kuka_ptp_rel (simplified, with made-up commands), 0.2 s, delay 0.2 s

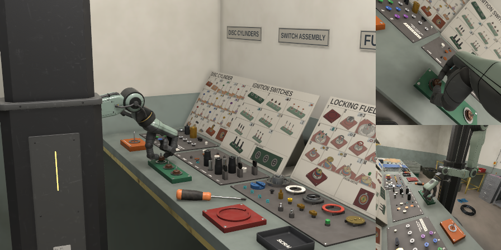R joints 86 -16 114 7 -62 -12, 151 -381 849, 0 0 -100, 27 -96 0, 10, tips 23 35 129, 24 74 131, 8 54 76, -13 51 67. Torso joints 757. Base. Camera -1456 63 1347, 92 -31 -22, -32 -95 -1

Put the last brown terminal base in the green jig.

PTP_REL {A1 -0.03, A2 -0.06, A3 -0.35, A4 0.01, A5 0.43, A6 -0.02}
GRIP(0.0)
